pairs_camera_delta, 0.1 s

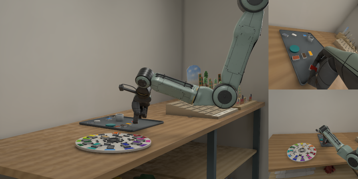R 5 161 1807, -13 99 11, 6 -10 99, 5, tips 22 39 128, 24 72 131, 8 54 76, -13 51 68. Base. Camera 364, 0 -100 -10

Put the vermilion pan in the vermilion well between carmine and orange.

position x=-4 y=+2 z=-27 rotation rx=-0.6 ry=-9.0 rz=-0.9 grip=-5 thumb thumb_x=+1 thumb_y=+6 thumb_z=-2 index index_x=+1 index_y=-6 index_z=-2 middle middle_x=+0 middle_y=+0 middle_z=+0 ring ring_x=+0 ring_y=+0 ring_z=+0 | base forward=+0 left=+0 turn_left=+0.0
